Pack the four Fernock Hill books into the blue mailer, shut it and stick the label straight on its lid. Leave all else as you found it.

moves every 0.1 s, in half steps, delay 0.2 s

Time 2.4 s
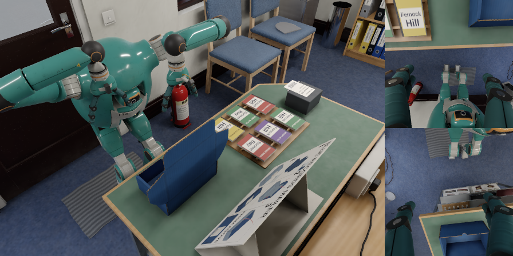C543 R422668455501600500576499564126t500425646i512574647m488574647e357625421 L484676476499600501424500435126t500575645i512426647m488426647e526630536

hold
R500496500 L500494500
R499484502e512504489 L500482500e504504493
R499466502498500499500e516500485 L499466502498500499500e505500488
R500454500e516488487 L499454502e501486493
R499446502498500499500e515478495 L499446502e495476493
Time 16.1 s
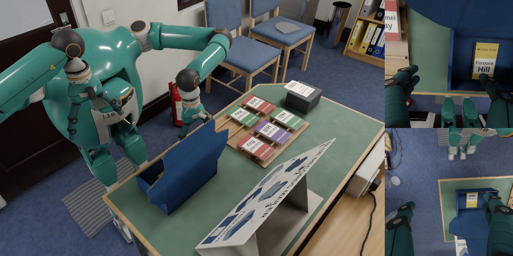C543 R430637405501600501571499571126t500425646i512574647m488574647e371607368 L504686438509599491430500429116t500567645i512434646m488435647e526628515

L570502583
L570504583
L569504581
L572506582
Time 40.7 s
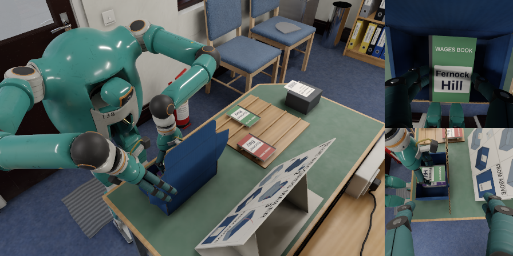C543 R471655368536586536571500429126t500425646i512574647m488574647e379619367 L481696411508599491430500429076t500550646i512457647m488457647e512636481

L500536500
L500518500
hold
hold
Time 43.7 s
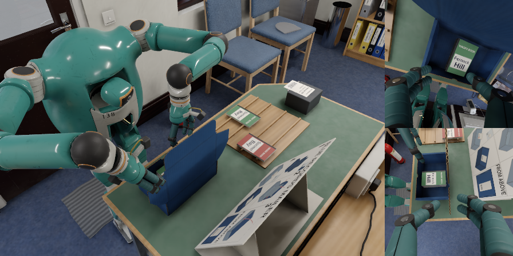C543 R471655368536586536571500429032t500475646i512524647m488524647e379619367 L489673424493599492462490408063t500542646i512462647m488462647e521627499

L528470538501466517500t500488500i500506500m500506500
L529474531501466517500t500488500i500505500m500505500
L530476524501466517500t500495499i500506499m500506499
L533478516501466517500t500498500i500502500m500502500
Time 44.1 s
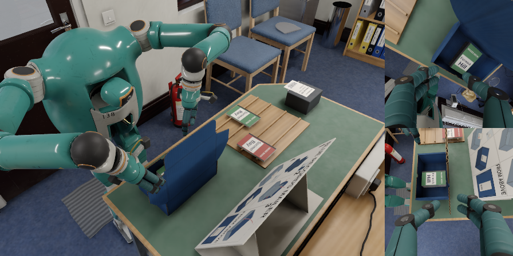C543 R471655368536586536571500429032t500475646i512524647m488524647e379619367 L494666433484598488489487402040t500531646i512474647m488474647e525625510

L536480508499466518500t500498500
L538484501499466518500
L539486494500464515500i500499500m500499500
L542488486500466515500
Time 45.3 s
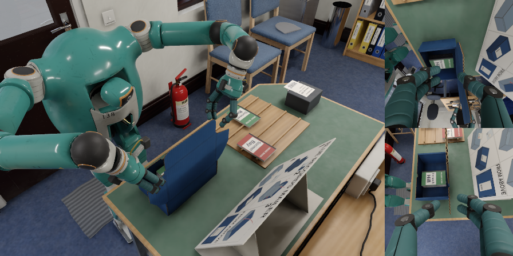C543 R471655368536586536571500429032t500475646i512524647m488524647e379619367 L520658426465588468564498423032t500525646i512476647m488476647e526626514

hold
hold
hold
E495498
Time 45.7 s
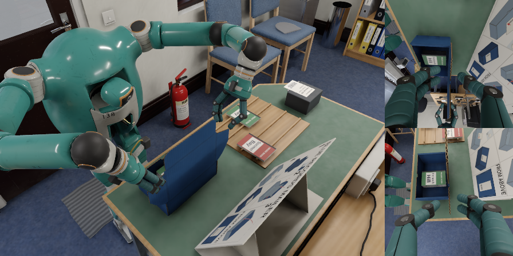C543 R471655368536586536571500429032t500475646i512524647m488524647e379619367 L523657423465586464571500430032t500525646i512476647m488476647e526626514

E475489
E447478
E426469
E425469
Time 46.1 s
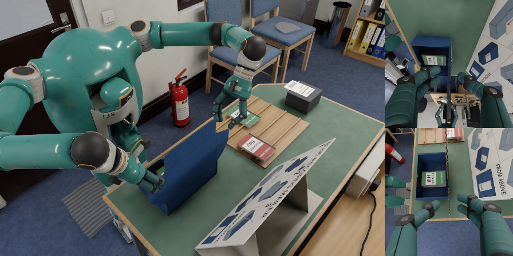C543 R471655368536586536571500429032t500475646i512524647m488524647e379619367 L523657423465587464571500430032t500525646i512476647m488476647e526626514

E447478
hold
hold
hold
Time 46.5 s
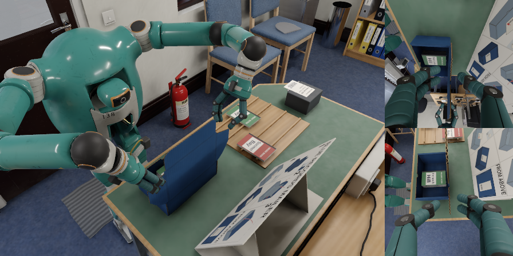C543 R471655368536586536571500429032t500475646i512524647m488524647e379619367 L523657423465587464571500430032t500525646i512476647m488476647e526626514

hold
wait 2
R496520496t500504500i500496500m500496500 L501512493t500496500i500504500m500504500
R494540491t500506500i500495500m500495500 L503524489t500495500i500506500m500506500
R494546491i500495500m500495500 L503534492t500495500
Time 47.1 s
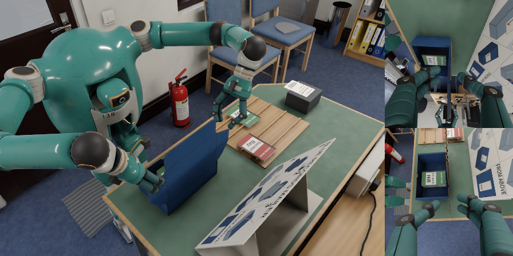C543 R471655368536586536571500429032t500475646i512524647m488524647e379620367 L523657423465587464571499430032t500525646i512476647m488476647e526626513

R497538497t500506500i500495500m500495500 L500534497t500495500i500506500m500506500
R500534500t500506500i500495500m500495500 L500534500t500495500i500506500m500506500
R499532501t500506500i500495500m500495500 L500532500t500495500i500506500m500506500
R500522500t500506500i500495500m500495500 L500522500t500495500i500506500m500506500
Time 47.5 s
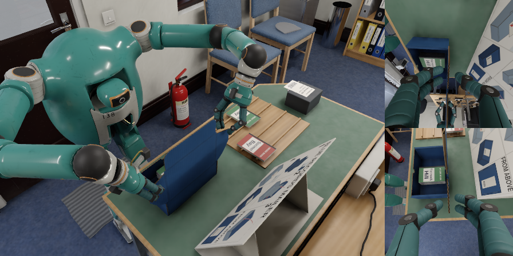C543 R470665367536586536571500429019t500482646i512518647m488518647e378624366 L524664422465587464571500430019t500519646i512483647m488483647e526630513

Rt500506500i500495500m500495500 Lt500495500i500506500m500506500
Rt500506500i500495500m500495500 Lt500495500i500506500m500506500
Rt500506500i500495500m500495500 Lt500495500i500506500m500506500
Ri500494500m500494500 Lt500495500i500505499m500505499
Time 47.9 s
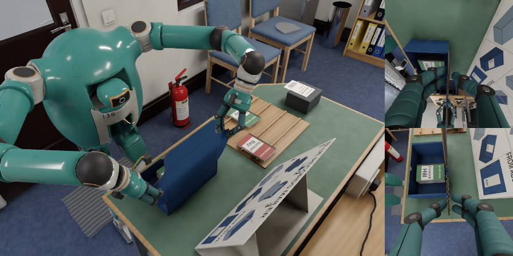C543 R470668366536586536571500429005t500489646i512512647m488512647e377626366 L524667422465587464571500430006t500513646i512490647m488490647e526631513

R499500501500502500500t500501500i500499500m500497500 L500500500501498501500t500499499i500502499m500502499
R494500506503514506500t500504497i500497498m500497498 L496500504504484504500t500496498i500504498m500504498
R491500511506528509500t500508496i500495497m500495497 L489500508508472506500t500493496i500507497m500506497
R491500514507534510500t500510495i500493497m500493497e479484498 L486500511510466507500t500491496i500507497m500508497
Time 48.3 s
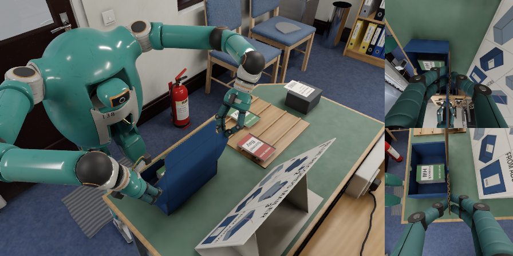C543 R470668367536586535569500428000t500492647i512509647m488509648e376625366 L524667422465587464572501431000t500510646i512493647m488493647e526631514

R490500515507534510500i500494498m500492497e479482498 L486500508510464510500
R491500514510536510500i500495498e480486500 L484500507510464510500t500491496m500508496
R493500516510536510500m500491496 L484500507508466509500i500504498m500509496
R496500518508534509500 L483498506508466509500
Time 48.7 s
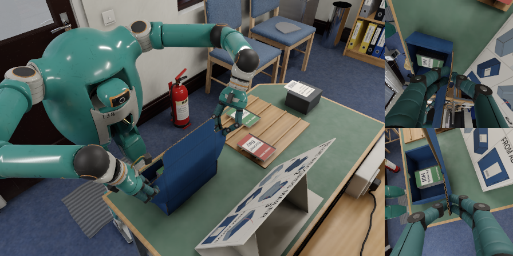C543 R468668369537588530549509413000t500493645i512507646m488510647e372622365 L521668424469587462587510452000t500510645i512495646m488493647e527629519

R497500520508534509500 L482500501510464510500
R500500520511536509500 L480500500508464511500
R501500518511536509500 L482500498507466510500
R501500518508534509500 L480500497507466510500
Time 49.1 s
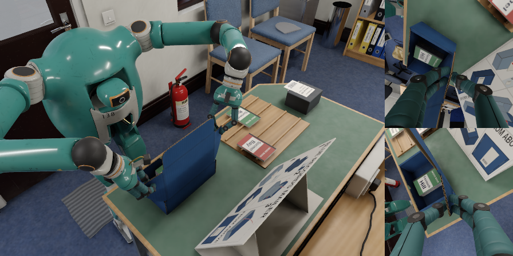C543 R466668372539588526524518405000t500493645i512507646m488510647e369620365 L518667425474588461596518477000t500510645i512496646m488493647e527627522

R504500518508536509500 L480500497507464510500
R504502518510536507500 L482500496508464511500
R506502517510534507500 L483502494508466511500
R507502518510536507500e506484503 L482502493507466510500
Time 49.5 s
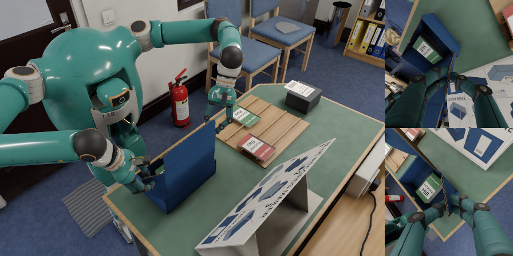C543 R466668376540589522497525403000t500493645i512508646m488510647e368618366 L514667425479589459597525504000t500510645i512495646m488493647e527626523

R510502518510536507500e506484503 L483502491507464510500
R510502518510536507500e511488503 L482502490507464510500
R513502518510534507500e513488504 L482502487507466510500
R515504518508534506500 L480502486506466509500
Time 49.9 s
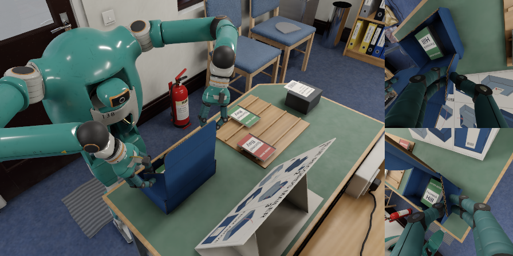C543 R467668379541590517470531410000t500493645i512508646m488510647e369615366 L511667424483590459590531531000t500509645i512494647m488493647e527624522

R518504519508536506500 L482502484506464509500
R520504517508536506500 L482502481506464509500i500508497m500507498
R521504516508536506500i500496499 L483502480504464510500
R523504514508534506500 L485502479504466510500e496486476
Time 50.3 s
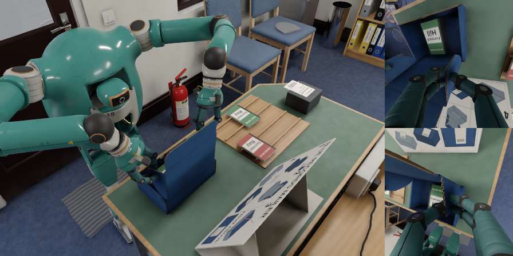C543 R470668383541590512446535423000t500492645i512508645m488509647e372612367 L508667422489590459576535555000t500509645i512492647m488494646e526622518

R523504511507532504500 L486502480504470507500t500492497i500510495m500505497
R517504506504520501500 L490502487503482506500
L493502493
hold
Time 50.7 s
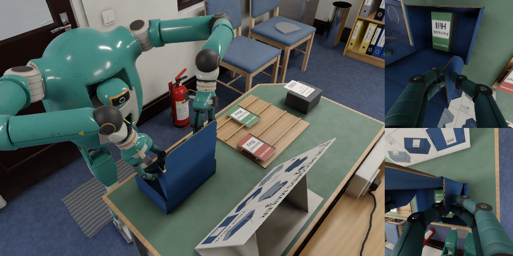C543 R473668385540591507428536441000t500492646i512511646m488508646e376610368 L506667418494591460559536572000t500509645i512491648m488495646e525619514

hold
R494504497499482499500t500507497i500495499m500495498 L499502507497516497500t500494498i500509496m500503499
R487504493496468496500t500502499i500498500m500498499 L503502517496532493500t500498500i500503499m500501500
R483504491493462496500t500499500i500501500m500501500 L507502521496540493500t500501500i500499500m500499500
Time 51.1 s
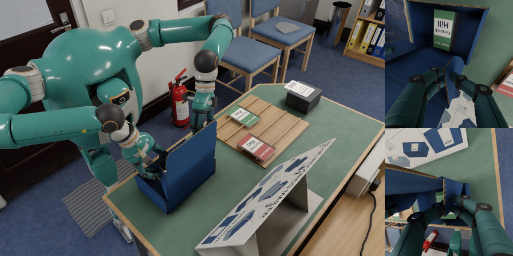C543 R473668385541591506428536441000t500492646i512511646m488508646e376611368 L506667418494591459558536573000t500509645i512491648m488495646e525620515

R483504489493460496500t500498500i500503500m500502500e479508496 L507502521496540493500t500502500i500498500m500498500
R485502487493460496500t500497500i500504500m500503500 L511502520494540491500t500504500i500496500m500497500
R485500487493462493500t500496500i500505500m500504500 L513500516493540490500t500504500i500495500m500496500
R489500486493464493500t500487500i500512501m500513500 L515500513494538491500t500513500i500487499m500487500
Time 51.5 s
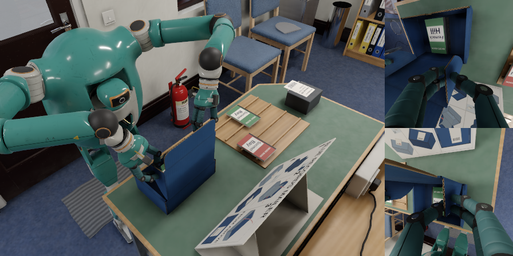C543 R470668383541590513448535422004t500490646i512512646m488510647e371613367 L507667423488590459578535553003t500511645i512490648m488493647e526621521

R492498483492464494500t500486500i500511501m500516500 L515496510496536490500t500518500i500488499m500485500
R492496483492464494500i500507500m500514499 L518496507494536489500i500491499
R493496484492464494500i500502500m500505500 L516492507493536490500t500504500i500496499
R494484486490466493500m500499500 L513474507493536490500t500497500
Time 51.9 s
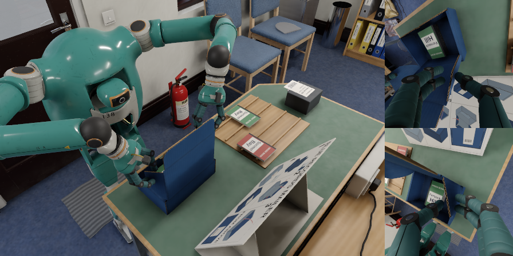C543 R467667380541589518472531409029t500478646i512523647m488523647e368615366 L510667425483589459591530527030t500526645i512478648m488481647e527623523

R497470489490466493500 L510456504493534487500
R497452491489466494500 L510454501493534487500
R503440494486468494500 L511466500492534489500
R509428494482470498500m500499500e524464510 L516480502489534489500
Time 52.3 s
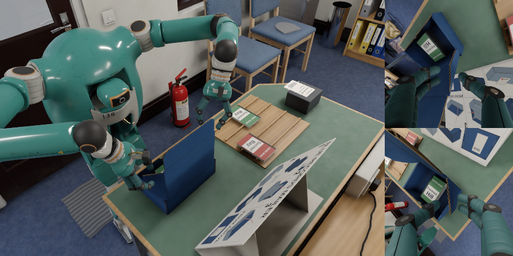C543 R466663377540589522498525403033t500475646i512524647m488525646e368615366 L513660426479589459597523500033t500526645i512476647m488476647e526622523

R514424494476472504500e538454516 L517492503489534489500
R520424497474474508500 L518498502487534490500
R523430500474476508500 L517500500487536490500
R527442507473476507500 L518502502487536490500
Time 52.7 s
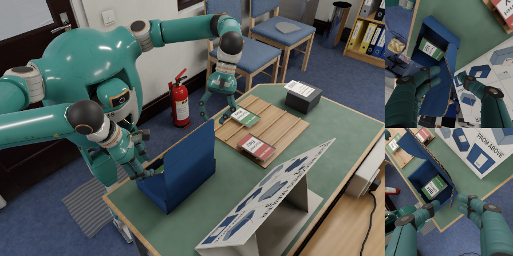C543 R468647376535592517520510403032t500475646i512524647m488524646e375607369 L516656427476587458596514474032t500525645i512476647m488476647e527623524

R534452517473474507500 L517502503487536490500
R542468526473474507500 L517502503487534490500
R548480534473474507500 L518502502487534490500
R552490541475474505500 L518502502487536490500
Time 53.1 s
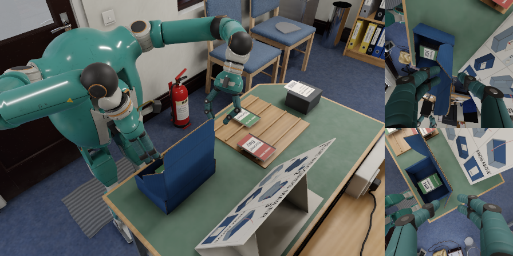C543 R474635378528596505538494408032t500475646i512524647m488524646e388600375 L519656427470585456586504449032t500525645i512476647m488476647e527626524

R556496546475474505500e562476543 L517500500487536490500
R556500548473474507500 L518502502487534490500
R555498547473476507500 L518502502487534490500
R551500543477478506500 L518502502487534490500
